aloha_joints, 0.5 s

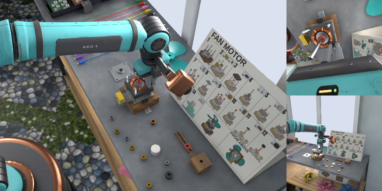R joints -9 7 99 0 74 83, 714 100 114, 0 0 -100, 96 28 0, 10. Camera 542 -517 926, 13 57 -81, 97 -23 0
[-0.152, 0.122, 1.722, -0.003, 1.295, 1.444, 0.09]

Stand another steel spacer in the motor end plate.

[-0.153, 0.122, 1.720, -0.003, 1.298, 1.444, 0.23]
